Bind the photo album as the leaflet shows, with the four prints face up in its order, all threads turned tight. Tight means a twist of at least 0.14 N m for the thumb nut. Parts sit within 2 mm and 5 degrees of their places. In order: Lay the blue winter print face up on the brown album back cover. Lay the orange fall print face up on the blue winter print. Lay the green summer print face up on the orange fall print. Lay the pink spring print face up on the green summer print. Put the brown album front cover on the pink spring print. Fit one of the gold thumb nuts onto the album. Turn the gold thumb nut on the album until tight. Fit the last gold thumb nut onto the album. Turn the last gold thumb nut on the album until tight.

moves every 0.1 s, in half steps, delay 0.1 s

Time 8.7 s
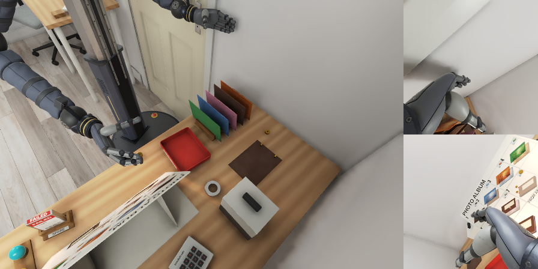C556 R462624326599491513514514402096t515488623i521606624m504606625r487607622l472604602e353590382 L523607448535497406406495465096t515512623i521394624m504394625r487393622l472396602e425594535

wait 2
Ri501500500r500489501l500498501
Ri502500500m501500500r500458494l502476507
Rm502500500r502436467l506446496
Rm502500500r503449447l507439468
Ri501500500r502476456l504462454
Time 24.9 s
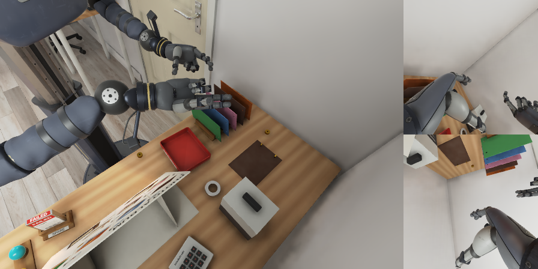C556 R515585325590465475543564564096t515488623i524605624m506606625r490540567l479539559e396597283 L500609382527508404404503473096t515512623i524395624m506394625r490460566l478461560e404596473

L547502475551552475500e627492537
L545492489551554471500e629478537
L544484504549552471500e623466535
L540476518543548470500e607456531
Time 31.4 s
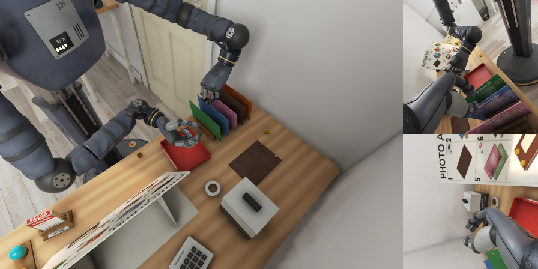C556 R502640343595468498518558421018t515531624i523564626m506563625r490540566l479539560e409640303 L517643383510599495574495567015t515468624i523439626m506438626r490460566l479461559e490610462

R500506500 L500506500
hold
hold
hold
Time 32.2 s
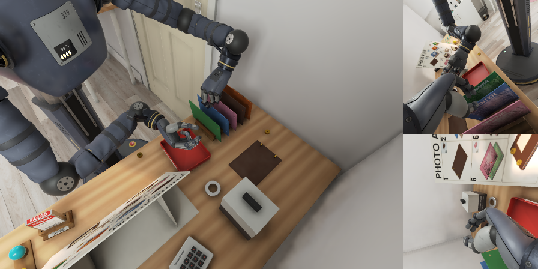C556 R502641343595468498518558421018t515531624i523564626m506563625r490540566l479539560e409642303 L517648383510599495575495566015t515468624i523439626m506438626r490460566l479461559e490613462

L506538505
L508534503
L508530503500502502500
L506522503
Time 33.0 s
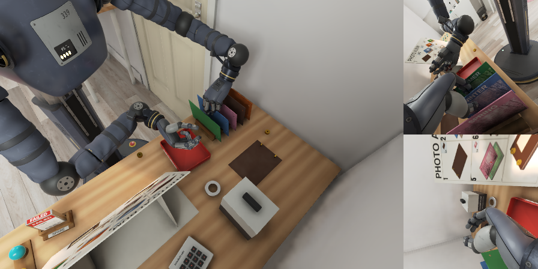C556 R502641343595468498518558421018t515531624i523564626m506563625r490540566l479539560e409642303 L519657384509599495575496566015t515468624i523439626m506438626r490460566l479461559e488615461

hold
Lt500495500i500506500m500505500
hold
R500502500 Lt500495500i500506500m500506500
Lt500495500i500506500m500506500
Li500506500m500506500
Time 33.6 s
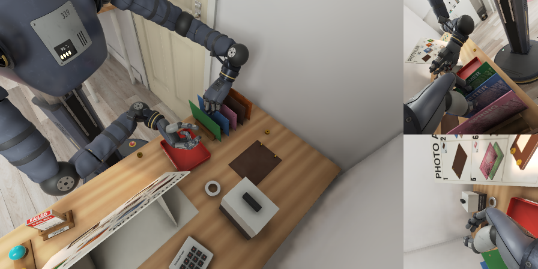C556 R503641343595468498518558421018t515531624i523564626m506563625r490540566l479539560e409642303 L519657384509599495575496566004t516463624i524445626m506443626r490460566l479461559e488615461

Lt499496500m500505499
Lt500497499i499504499m500502499
Lt501490497i499505498m500503498r500500498l500500499
Lt502484493i498508496m500506496r500500497l501500497
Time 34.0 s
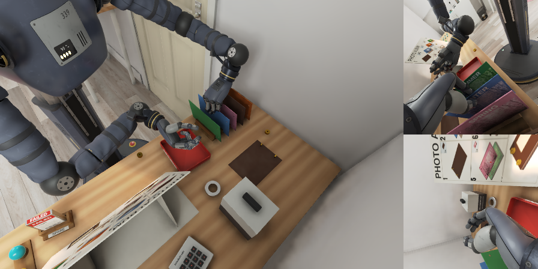C556 R502641343595468498518558421018t515531624i523564626m506563625r490540566l479539560e409642303 L519657384509599495575496566000t515462625i524448626m506448625r490460566l479461559e488615461

L500498500t502482493i498509496m499507496
L498480498t502482493i497510496m499508496r500500497
L496458496r500500497l500500498
L495432493500498500500l500500498
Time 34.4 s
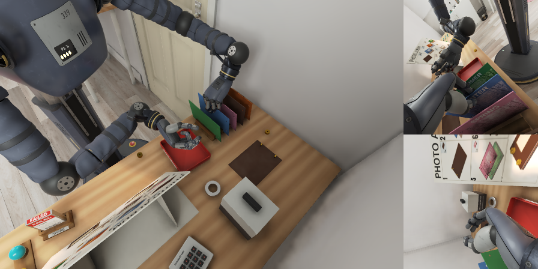C556 R503641343595468498518558421018t515531624i523564626m506563625r490540566l479539560e409642303 L519654384510599495575496566000t515460624i524448626m506448625r491460563l479461556e489615461

R500500500 L497414486500496502500r500500497l500500498
L517420470506484503500l501499498
L537438450512474505500r500500497l500499498
L548452441513468507500
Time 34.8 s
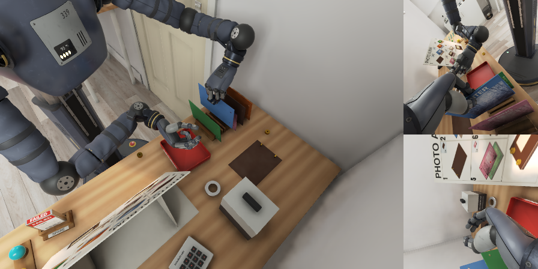C556 R502641343595468498518558421018t515531624i523564626m506563625r490540566l479539560e409642303 L521638379509600499570495572000t515460624i524449626m506448625r491460560l479460554e493610458

L550458439516466506500
L550462441516466506500r499499498l500499498
L550460441514466505500
L550462443514466505500
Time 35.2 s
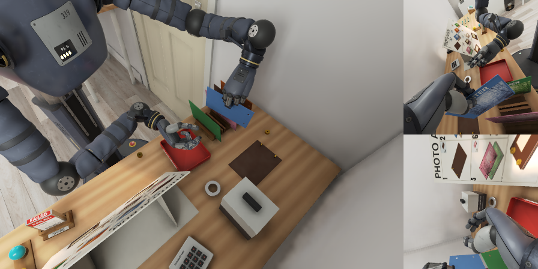C556 R503641343595468498518558421018t515531624i523564626m506563625r490540566l479539560e409642303 L533628365500599513547489587000t515460624i524449626m506448625r490459557l478459551e503601438

L548466445514466505500r500498499
L539472450514466503500
L533478455516466504500
L524486462514466505500
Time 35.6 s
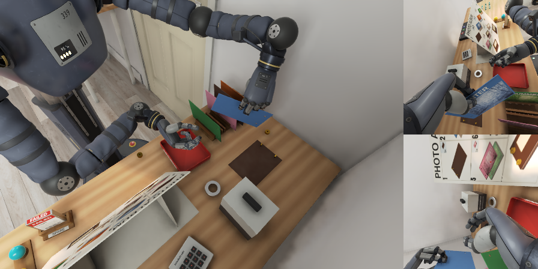C556 R503642343595468498518558421018t515531624i523564626m506563625r490540566l479539560e409642303 L542621355491597523524480595000t515460624i524449626m506448625r490458556l478459551e506592423

L518492466514466505500
L511500471514466503500
L504504476514466503500
L500508480516466506500
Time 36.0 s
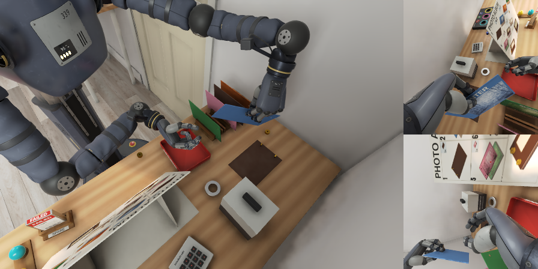C556 R503642343595468498518558421018t515531624i523564626m506563625r490540566l479539560e409642303 L544621348481594529500470596000t515460624i524449626m506448625r490458556l478459551e506588415

L498508480516466506500
L498508480514468505500
L498508482514468505500
L500506484512472505500
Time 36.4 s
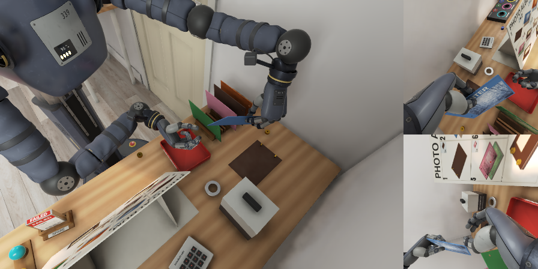C556 R503642343595468498518558421018t515531624i523564626m506563625r490540566l479539560e409642303 L544622345470590533481461590000t515460624i524449626m506448625r490458556l478459551e506586410

L499504488508480503500
L499502494506486501500
L498502496504492500500
hold
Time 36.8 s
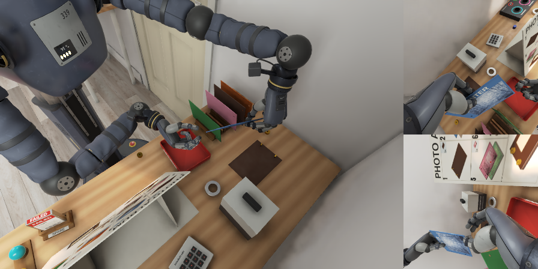C556 R503642343595468498518558421018t515531624i523564626m506563625r490540566l479539560e409642303 L543623343463587533469455584000t515460624i524449626m506448625r490458556l478459551e505585406

hold
L500500500500500500500
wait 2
R522496500498500498500
R546492499496502496500
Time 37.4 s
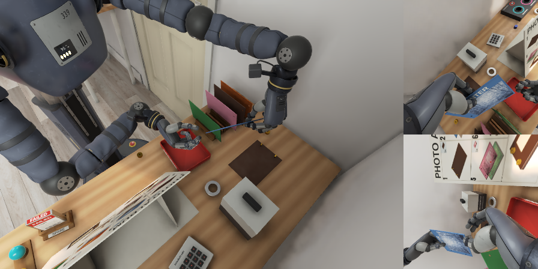C556 R503642343595468498518558421018t515531624i523564626m506563625r490540566l479539560e409642303 L543623342463587533469455584000t515460624i524449626m506448625r490458556l478459551e505584406

R554488499 Lm500507497
R548486499
R536486500500500500500
R524490498
